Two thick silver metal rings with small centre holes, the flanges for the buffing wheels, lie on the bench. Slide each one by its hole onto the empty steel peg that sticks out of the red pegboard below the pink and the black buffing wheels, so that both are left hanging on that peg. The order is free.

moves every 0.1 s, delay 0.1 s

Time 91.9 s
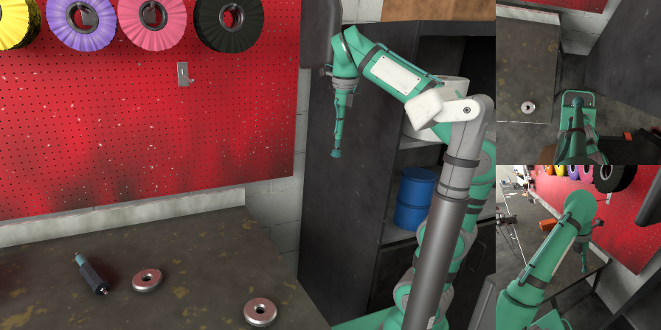C522 R569582470502599513582491557040e624558404

hold
R499502498500498500500
R496505496501496500500
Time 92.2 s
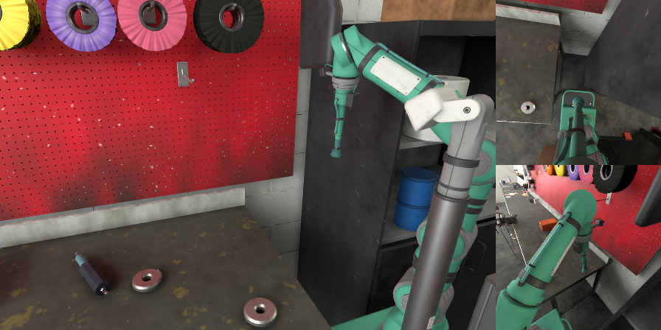C522 R568583470502599513581491558040e625558403

R493510492501492501500
R490516487502488502500
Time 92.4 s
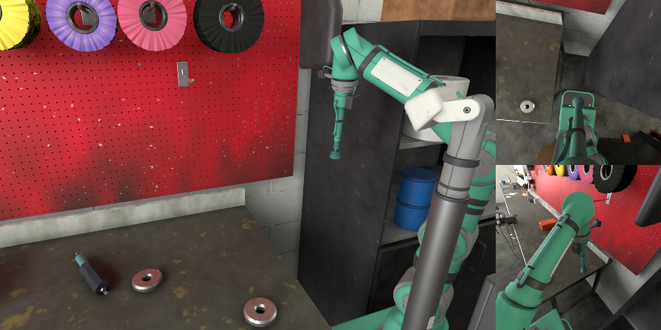C522 R567585468501599514578490562040e627558402

R487519484503486502500
R485521482503484502500
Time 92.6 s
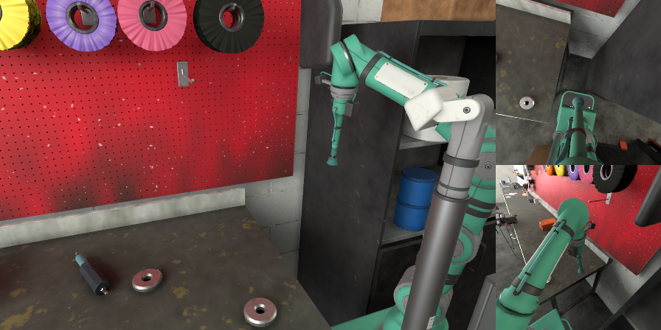C522 R564589465499599516571489570040e631559399

R484523482502483502500
R485523481502483502500
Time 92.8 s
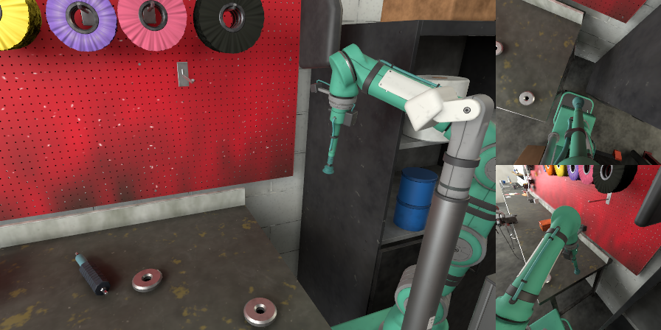C522 R559596459495598518558488580040e636560398

R485522481502483502500
R485522482502483502500
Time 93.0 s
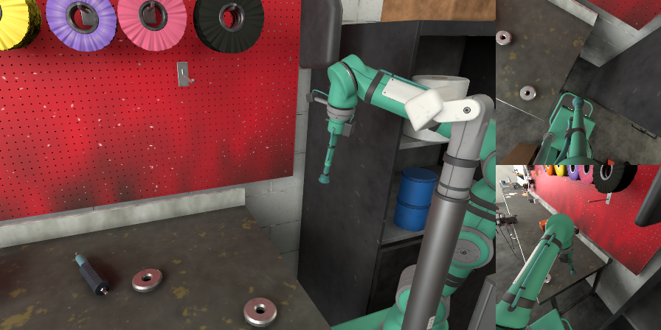C522 R557600456492598519550487586040e640561397

R484523482502483503500
R484523481502483503500
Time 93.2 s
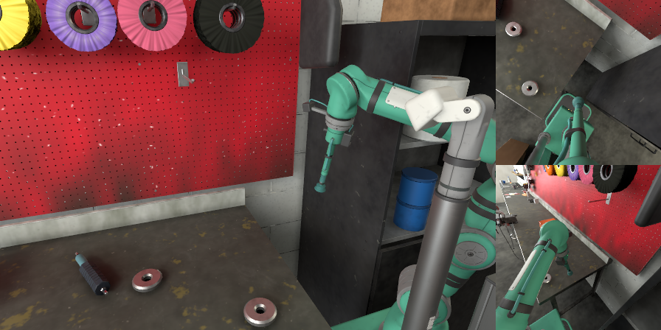C522 R553605452488597520539486591040e644562397

R485522481502482502500
R484523482502482502500
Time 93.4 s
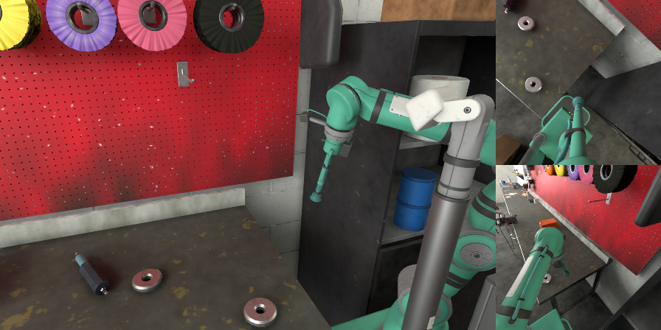C522 R549611447485597520526484595040e647563398

R484523482502483502500
R485522482502483502500
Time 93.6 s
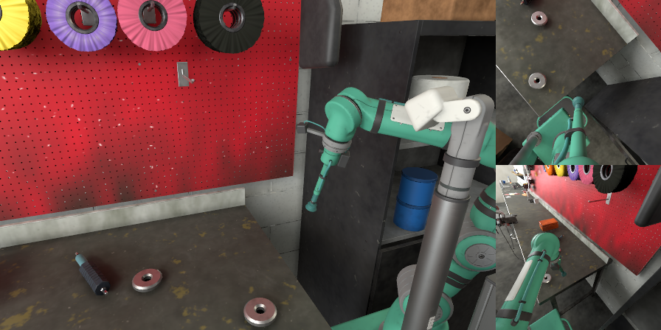C522 R546616443481596520513482598040e650564400

R485523482502483503500
R484522482502483503500
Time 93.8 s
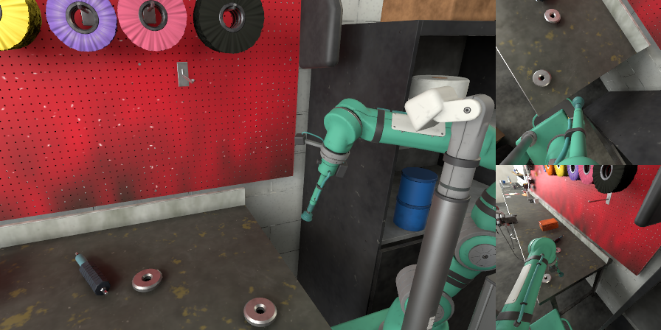C522 R542621439477595519500480598040e652564401

R484522481502483502500
R484523481502483502500
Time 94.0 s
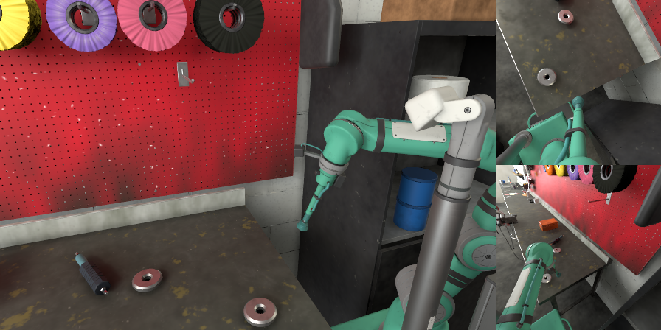C522 R538626435473595518488478597040e653565403

R485523482502483502500
R485523482502482502500
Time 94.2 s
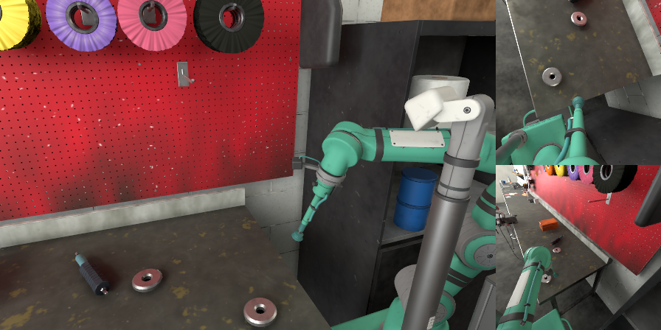C522 R535632431470594516475476594040e653565405

R484523482502482502500
R484522482502483503500
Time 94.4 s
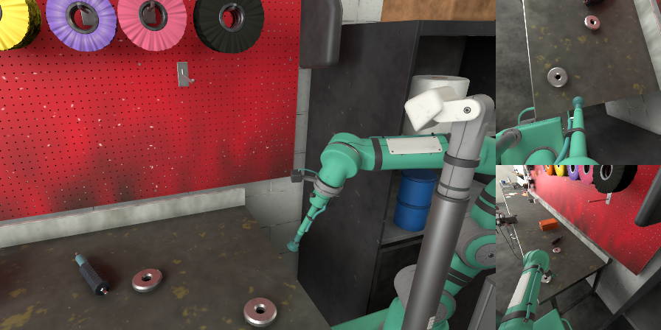C522 R531637426467593514463474589040e652564406

R484522481502483503500
R485523481503483502500
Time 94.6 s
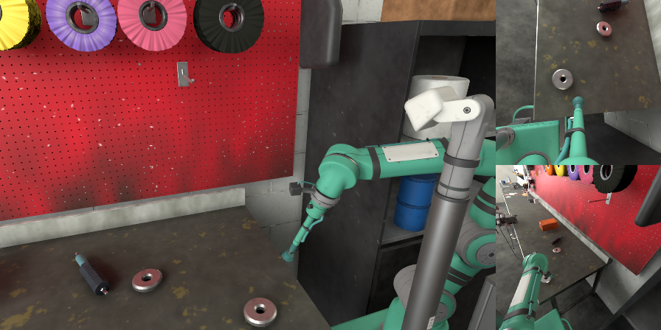C522 R528642422464593511452471583040e651564408

R486522483502484502500
R487519485502485502500
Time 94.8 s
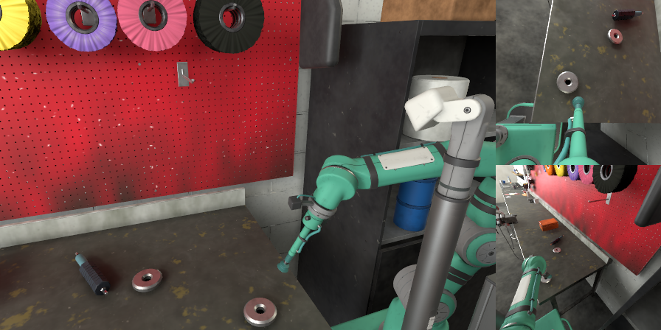C522 R524648418462592509442469575040e649564409

R490515488501488502500
R493510491500492501500
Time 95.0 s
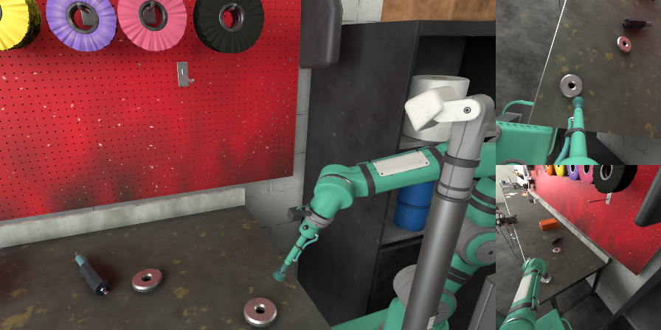C522 R522651415460591507436467569040e647563409

R496505495500495501500
R498503498
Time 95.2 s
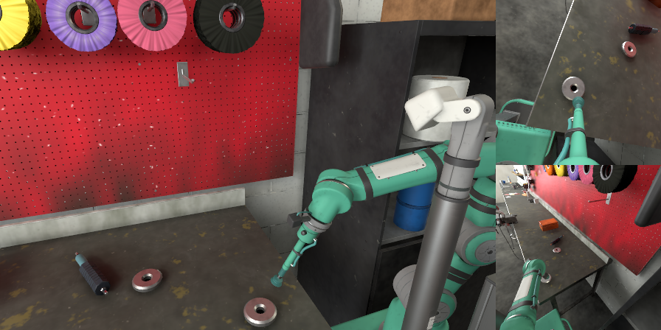C522 R521653414459591505433466566040e646563410

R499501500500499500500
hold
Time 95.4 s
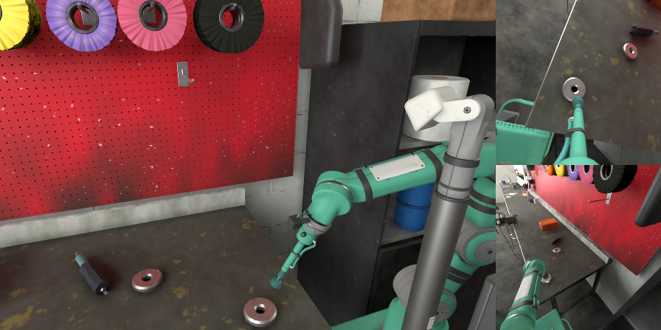C522 R520653413459591505433467566040e646563410

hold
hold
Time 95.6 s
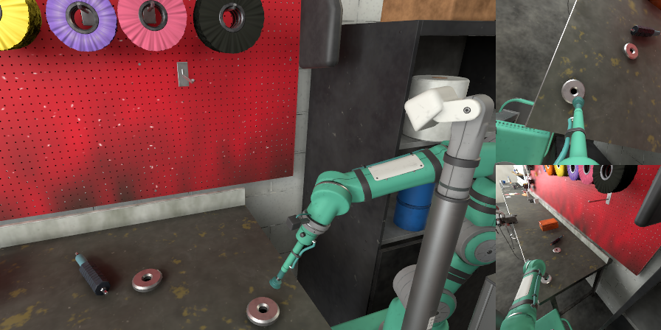C522 R520653413460591505432467566040e645563410

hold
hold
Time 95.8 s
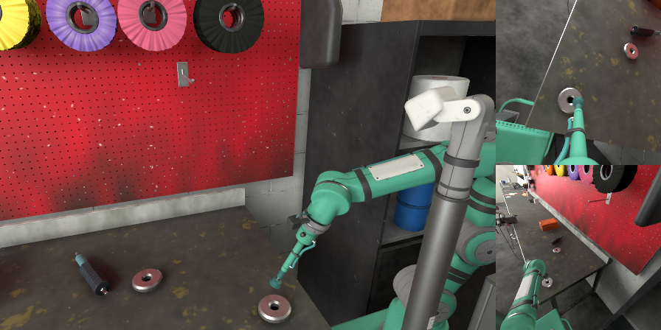C522 R520653413460591505432467566040e646563410

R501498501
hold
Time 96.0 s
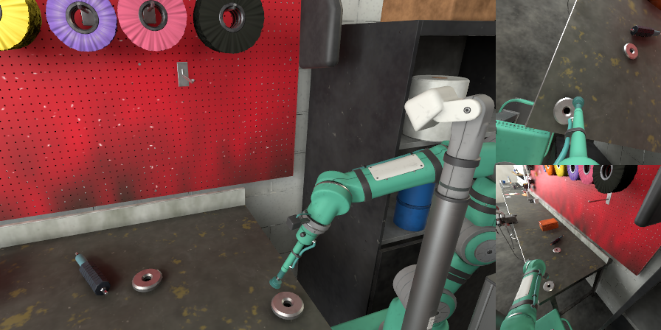C522 R520653414460591505432467566040e646563409

hold
R501500501
R505502502500501497500
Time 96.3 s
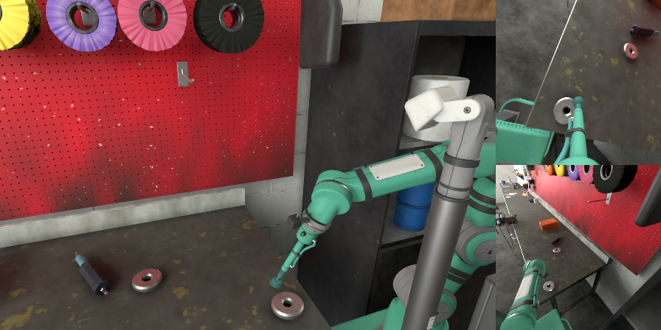C522 R521653414459591505433467566040e646563409

R511504504499501493500
R516506507498502490500
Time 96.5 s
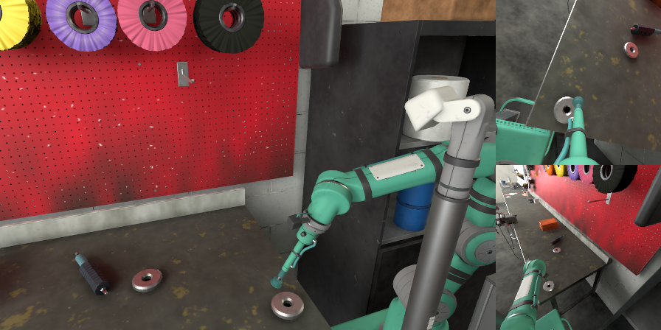C522 R522654414463593505432469566040e645563409

R520508509498503487500
R521510510498503485500
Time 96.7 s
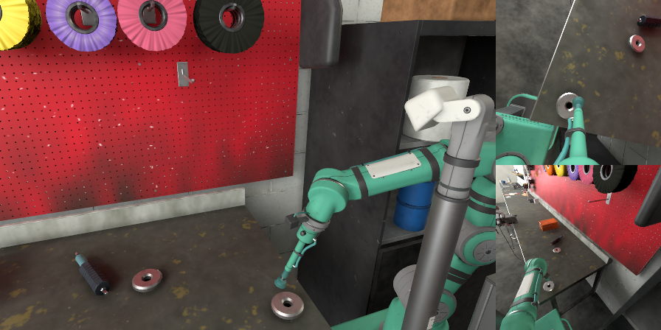C522 R527656416473596504431478569040e642562408

R521512509497503484500
R517515507497503485500
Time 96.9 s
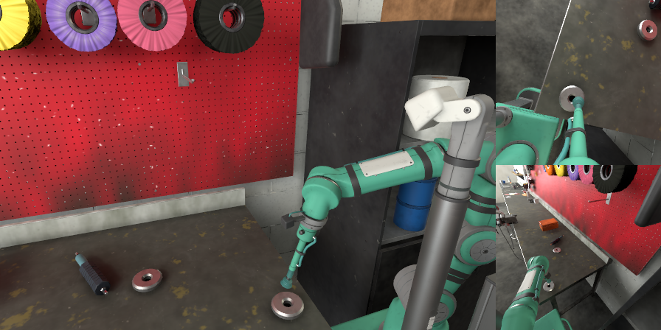C522 R531658418482598503430485570040e637561408

R512517505498502487500
R506515503499501491500
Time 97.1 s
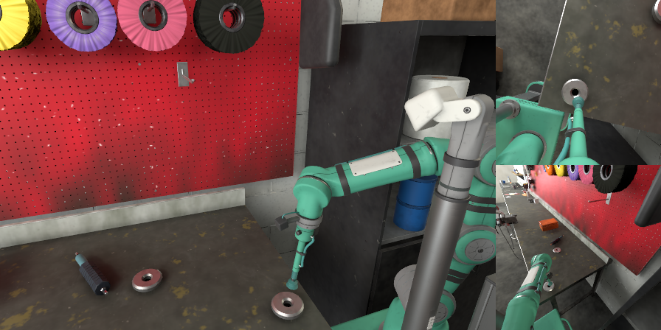C522 R534662419493600500431495572040e631560408

R502512501500501495460
R501510500500501497500
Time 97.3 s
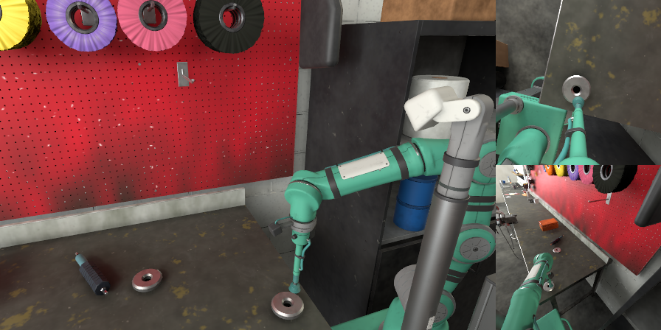C522 R535665420499600500431499572040e627560409

R501510500
R501510501
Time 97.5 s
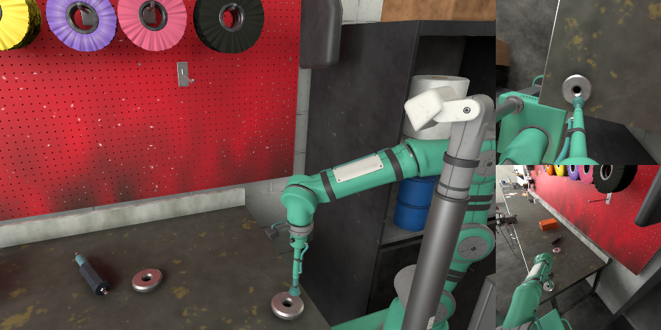C522 R535667420501600500431500573040e625559409

R501509501
R500505500
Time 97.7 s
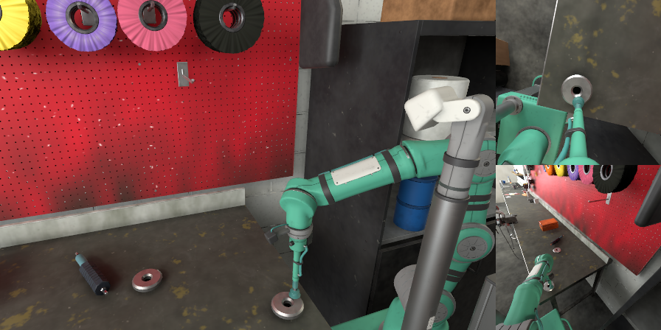C522 R535670420501600500431501573000e624560409

R500501500
hold
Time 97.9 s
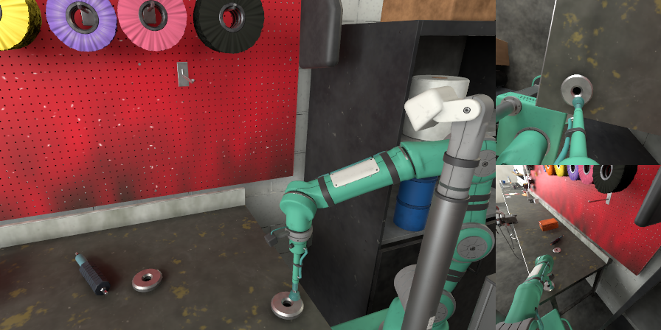C522 R535670419501600500431500573000e624560409

hold
R500489501501500501500
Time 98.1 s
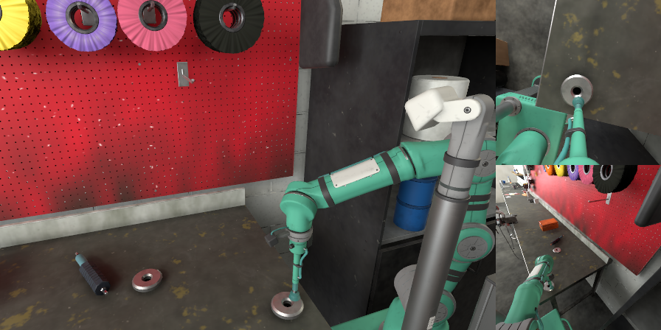C522 R535670420500600500431500573000e624560409

R499476502503500502500
R496464504507501503500
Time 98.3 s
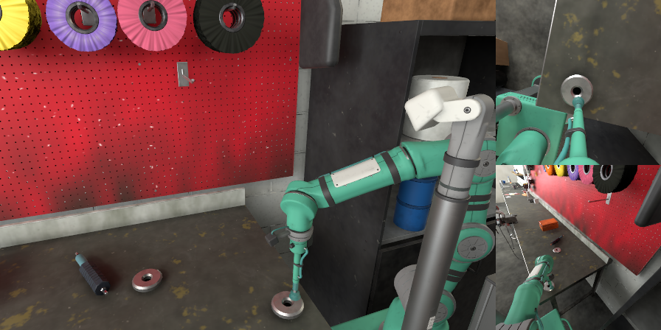C522 R535667420499600501431499573000e627560409

R492457509510502504500
R484457517512502505500
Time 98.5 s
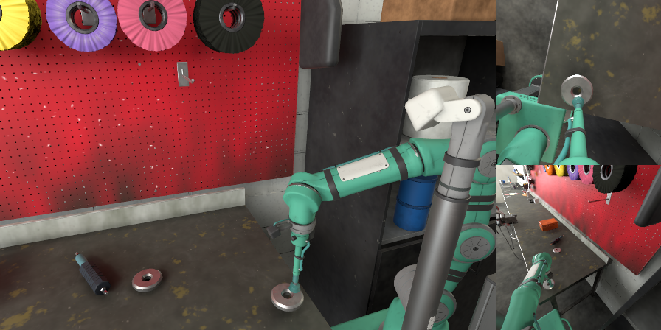C522 R534659421496600508432492573000e631560409

R477462525513502506500
R472467531513502506500
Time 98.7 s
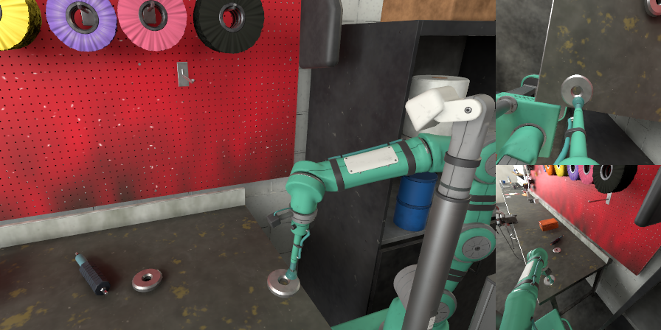C522 R530650425492598517434482573000e630559409

R470471534513502506500
R469473535513502506500
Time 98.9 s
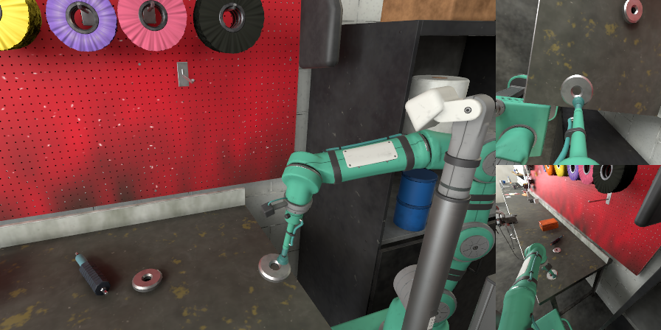C522 R523643432488596526436472572000e627559409

R469473535513502507500
R469473535514502507500
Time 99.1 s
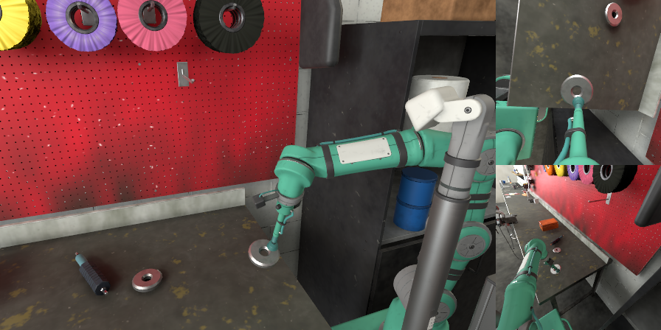C522 R516637440485592536439463570000e623559409

R469473534514502507500
R469473535514502507500
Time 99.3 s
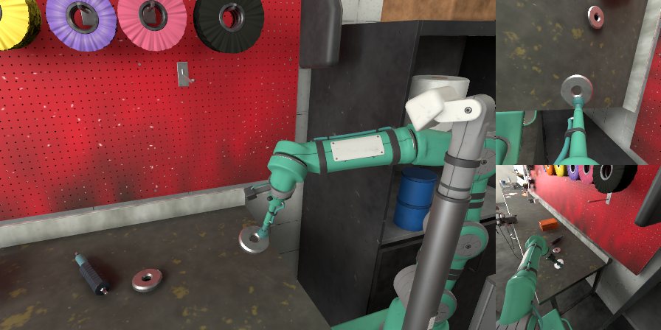C522 R510631448481587545442453566000e619559410

R469473535514502507500
R469474535513501507500
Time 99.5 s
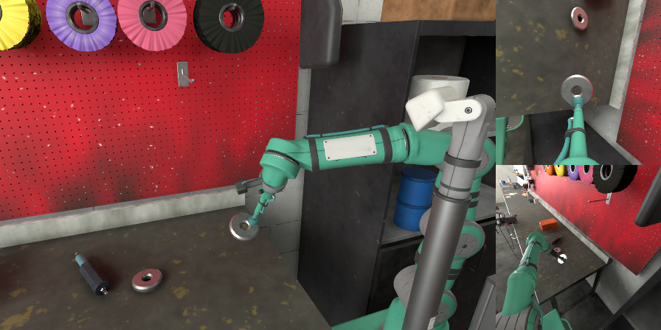C522 R503625455478581554446444562000e615559410

R469474535513501506500
R469473536514502506500
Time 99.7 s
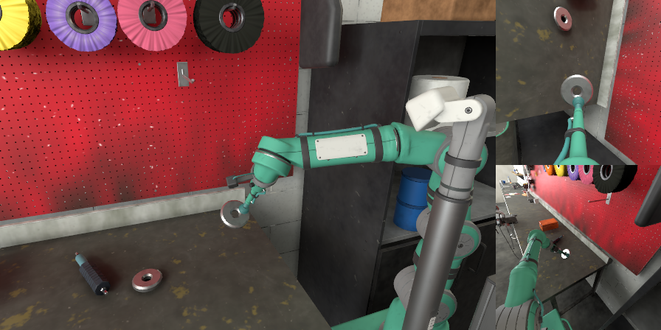C522 R496619463475575562449436557000e610559410

R469473535514502507500
R469474535514502507500
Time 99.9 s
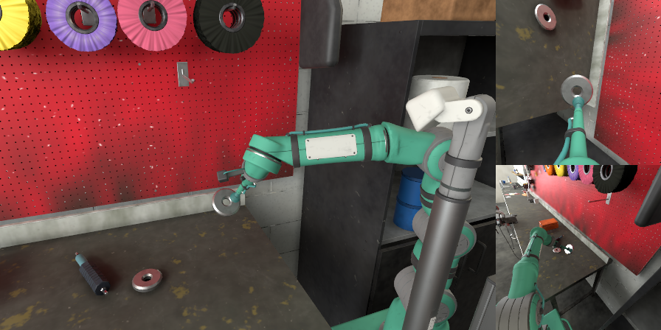C522 R487612472472565571454426549000e604560411

R470473535514502507500
R471470534514501507500
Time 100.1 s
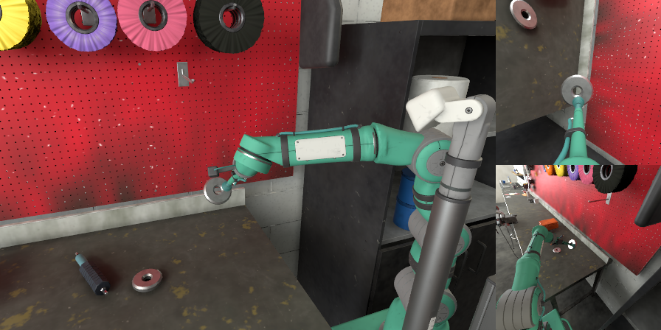C522 R482607478471558576458421544000e598561412

R475465531513501506500
R481463525513502506500
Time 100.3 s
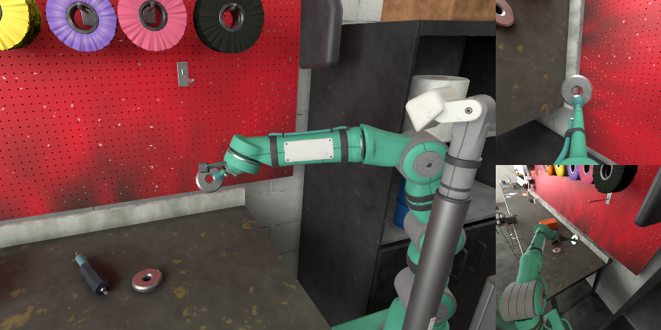C522 R476600485469549582462415536000e593562413

R486463520512502506500
R492469514509501505500
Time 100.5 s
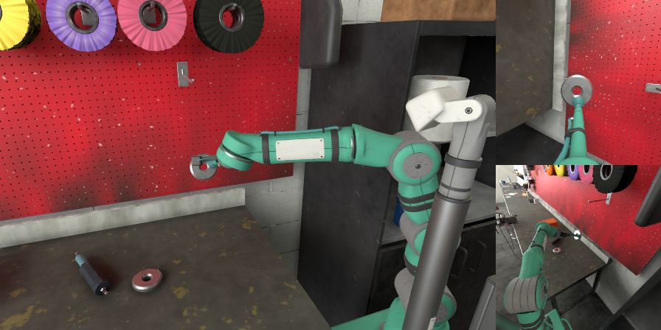C522 R472592490469540586466410529000e590563413

R497478509506500503500
R499487505504500502500
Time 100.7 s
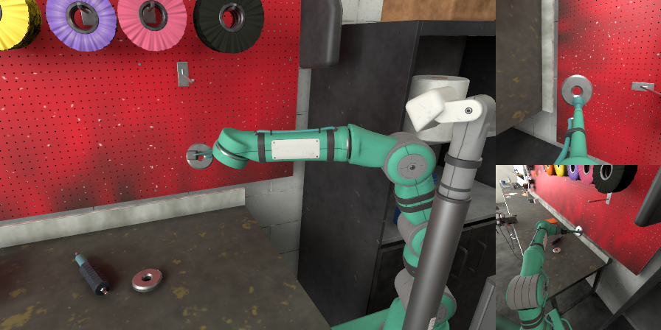C522 R470586492468534589469408524000e590563413

R500493503
hold
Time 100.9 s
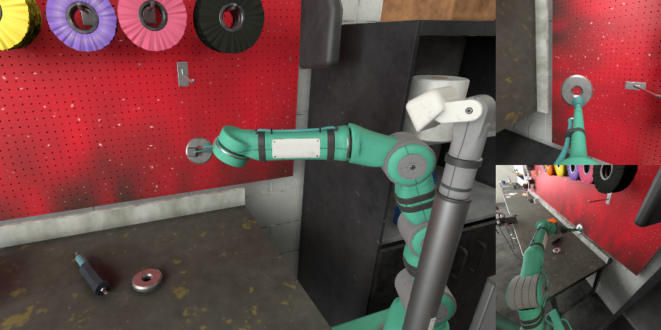C522 R470583493468531589470407522000e590563413

hold
hold
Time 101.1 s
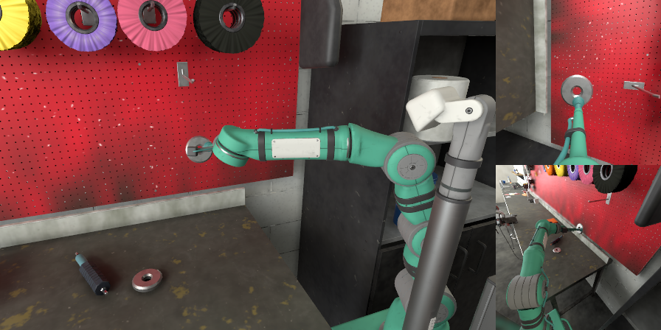C522 R470583493468531589470407522000e590563413

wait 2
R500500502
hold
R500500502
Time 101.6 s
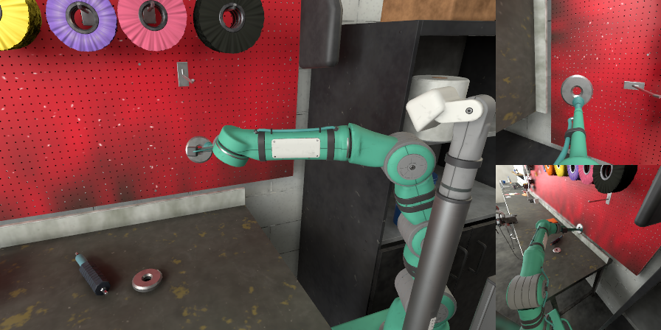C522 R470583493468531589470407522000e590563413

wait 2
R500498501
R500493501e501492499
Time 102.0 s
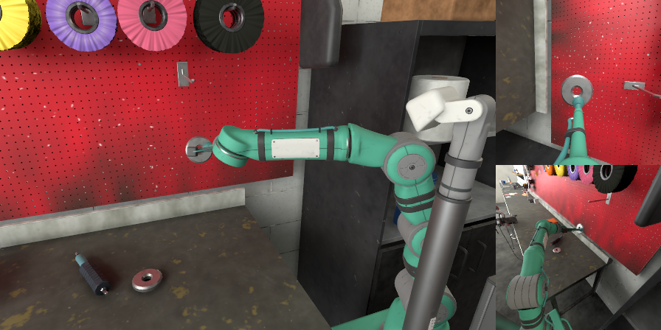C522 R470583493468531589470407522000e590563413

R500487502e501485499
R501482502e501480499
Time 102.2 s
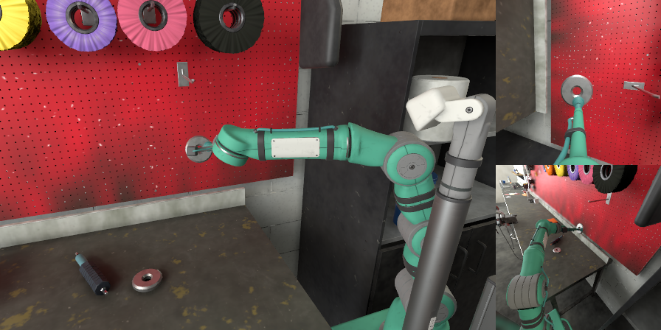C522 R470581493468531589470407522000e590560413

R501478501e501477499
R501473501e501476499
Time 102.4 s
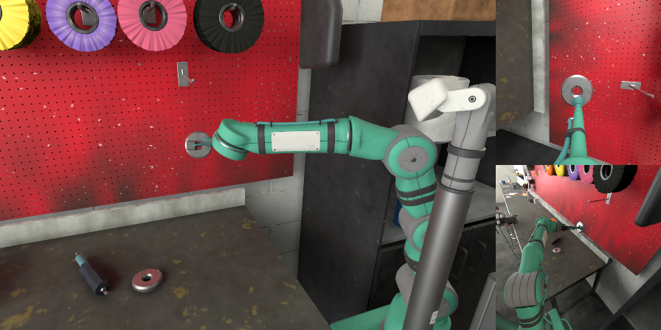C522 R470577493468531589470407522000e590555413

R500471502e500478499
R500474502e500479499
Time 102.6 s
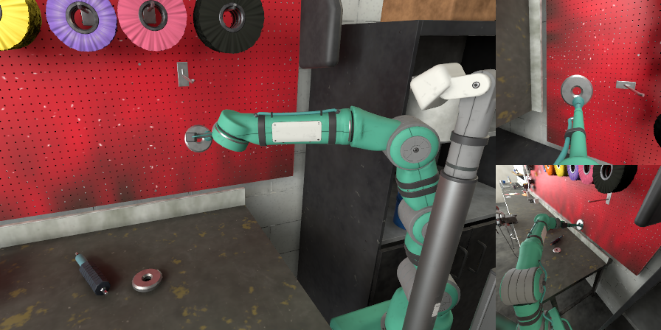C522 R470571493468531589470407522000e590550413

R500478501e501479499
R500480501e501479499
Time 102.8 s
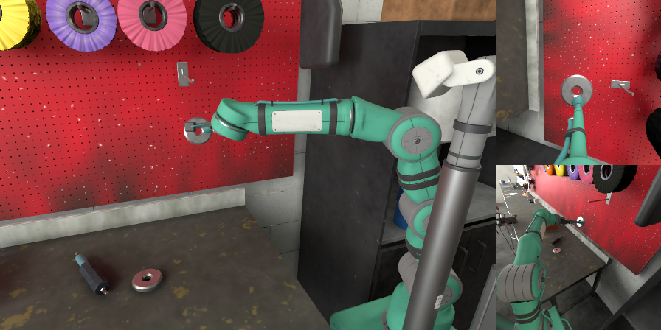C522 R470565493468531589470407522000e590545413

R500479501e501479499
R501479502e501479499
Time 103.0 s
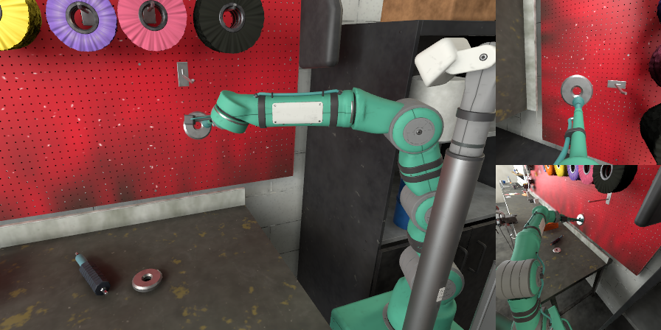C522 R470560493468531589470407522000e590540413

R501479502e501479499
R500478502e501479499
